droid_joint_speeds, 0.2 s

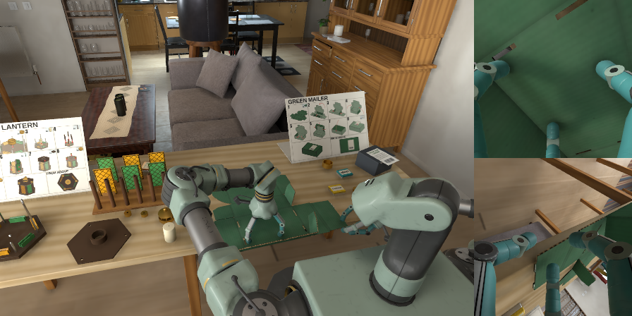R joints 70 76 -87 119 -90 43 135, 439 -244 815, 30 64 -71, 30 64 71, 44, tips 0 -31 147, 26 15 147, -26 15 147. L joints 98 20 -107 97 -110 89 52, 487 59 817, -1 0 -100, 100 5 -1, 111, tips 0 63 147, 55 -32 147, -55 -32 147. Torso joints 260. Base. Camera -199 310 1605, 81 -19 -56, -22 -98 1

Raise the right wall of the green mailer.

[0.02, -0.24, 0.06, -0.15, -0.11, 0.06, 0.14, 0.69, 0.000, 0.000, 0.000, 0.000, 0.000, 0.000, 0.000, 0.000, 0.000, 0.00, 0.00, 0.00, 0.00, 0.00, 0.00, 0.00, 0.22, 0.000, 0.000, 0.000, -0.001, 0.004, 0.005, 0.000, 0.000, 0.000, 0.000, 0.000, 0.000, 0.00]
